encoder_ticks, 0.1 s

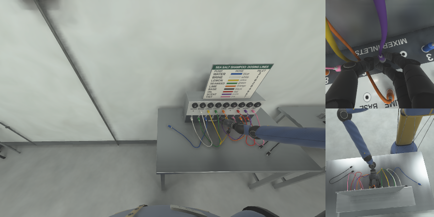R joints 75 71 -123 96 12 -24 23, 826 -592 936, 82 0 -57, 18 95 26, 0, tips 0 -12 175, 15 19 179, -15 -3 174. Torso joints 924. Base. Camera 138 -12 1745, 73 -1 -68, -1 -100 -1
2902,2851,653,3143,2185,1772,2314,0,0,-12,175,15,19,179,-15,-3,174,924,0,0,2048

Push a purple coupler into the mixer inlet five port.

2908,2846,648,3137,2184,1774,2319,0,0,10,163,15,-5,169,-15,-14,168,923,0,0,2048
